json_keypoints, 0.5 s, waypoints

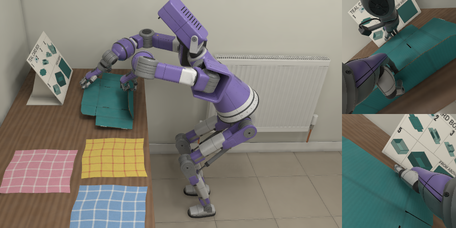R 681 -139 19, 0 0 -100, 100 0 0, 0, tips 64 95 80, 24 79 105, 5 84 111, -13 78 106. L 476 -61 49, -9 1 -100, -99 8 9, 2, tips 18 -31 106, 19 -51 109, 6 -46 61, -10 -43 56. Base. Camera 466 1730 1051, -11 -84 -54, -99 9 6
{"right": {"points": [681.6, -139.3, 139.1, 671.5, -138.8, 19.1, 691.5, -138.7, 19.1], "thumb": [64.1, 95.3, 79.7], "index": [23.5, 79.0, 105.0], "middle": [4.5, 84.1, 111.2], "ring": [-13.2, 77.9, 105.7]}, "left": {"points": [486.6, -62.2, 168.4, 464.9, -60.5, 49.9, 487.2, -62.2, 47.9], "thumb": [17.6, -31.3, 106.2], "index": [19.4, -51.3, 108.7], "middle": [6.3, -46.3, 61.3], "ring": [-10.0, -43.4, 55.9]}, "base": [0.0, 0.0, 0.000]}

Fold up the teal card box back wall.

{"right": {"points": [680.5, -139.5, 139.4, 671.3, -139.3, 19.3, 691.3, -139.2, 19.5], "thumb": [64.9, 95.0, 80.0], "index": [23.0, 80.3, 104.0], "middle": [4.5, 84.3, 111.2], "ring": [-13.5, 78.1, 105.6]}, "left": {"points": [452.4, -59.5, 172.6, 426.3, -58.1, 51.8, 485.2, -62.7, 53.5], "thumb": [14.0, -5.0, 112.9], "index": [15.4, -77.4, 107.4], "middle": [6.4, -43.1, 73.8], "ring": [-10.0, -41.3, 64.9]}, "base": [0.5, 0.0, 0.000]}
